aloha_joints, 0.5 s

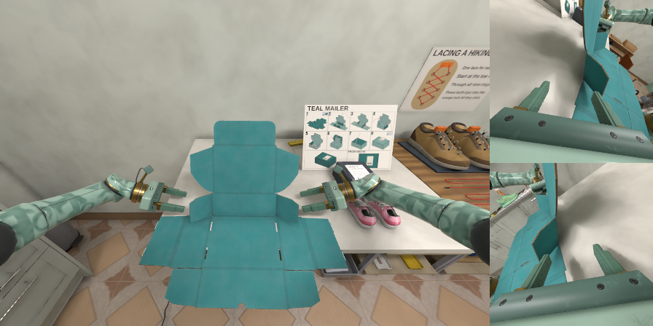R joints 71 43 -91 54 -43 75 -113, 562 -216 899, 9 90 -43, 95 -21 -25, 80. L joints 70 43 -89 54 -44 76 -113, 563 225 899, 10 -90 -43, -94 -22 25, 80. Torso joints 345. Base. Head 0 38. Camera 150 0 1394, 79 0 -62, 0 -100 0
[1.225, 0.755, -1.560, 0.934, -0.774, 1.329, -1.972, 0.73, 1.239, 0.746, -1.590, 0.945, -0.746, 1.310, -1.970, 0.73, 0.345, 0.000, 0.000, 0.000, -0.002, 0.662]

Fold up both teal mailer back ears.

[1.188, 0.547, -1.529, 0.665, -0.759, 1.542, -2.125, 0.73, 1.179, 0.609, -1.535, 0.827, -0.700, 1.402, -2.052, 0.73, 0.345, 0.000, 0.000, 0.000, 0.000, 0.664]
